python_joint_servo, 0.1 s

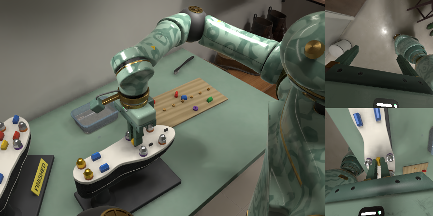R joints 108 26 -87 105 -120 115 -8, 458 -74 194, 0 1 -100, 76 -65 -1, 11. L joints 126 13 70 109 24 116 14, 202 580 300, 0 0 -100, 0 -100 0, 110. Torso joints 260. Base. Camera 273 466 787, 16 -74 -66, -97 -23 2
right.servo_j([1.888, 0.454, -1.516, 1.839, -2.098, 2.013, -0.141])
right.gripper.move(0.011)
left.servo_j([2.197, 0.221, 1.219, 1.908, 0.414, 2.024, 0.243])
left.gripper.move(0.110)
torso.move(0.260)
base.move(0.000, 0.000, 0.000)

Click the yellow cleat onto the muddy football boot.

right.servo_j([1.878, 0.457, -1.520, 1.844, -2.104, 2.004, -0.134])
right.gripper.move(0.000)
